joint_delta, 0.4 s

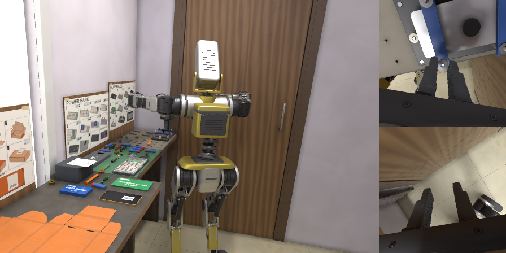R joints 96 30 -96 123 -103 101 -46, 384 -125 124, 28 -27 -92, -68 -74 1, 31. L joints 86 35 -90 93 -93 88 -82, 473 145 81, 0 0 -100, 65 -76 0, 16. Torso joints 366. Base. Camera -1261 398 515, 95 -23 -23, -22 -97 7

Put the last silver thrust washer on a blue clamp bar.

L499494500494499500500494 B500500500
